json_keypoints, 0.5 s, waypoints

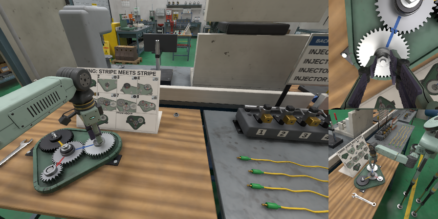R 570 372 76, 0 0 -100, 55 84 0, 27. Base. Camera 242 20 485, 80 18 -57, 22 -98 0
{"arm": {"points": [569.9, 371.7, 195.5, 557.2, 352.3, 75.5, 582.9, 391.3, 75.6]}, "base": [0.0, 0.0, 0.000]}

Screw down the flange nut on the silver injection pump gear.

{"arm": {"points": [569.6, 371.4, 195.8, 560.5, 357.5, 75.7, 579.2, 385.6, 75.8]}}
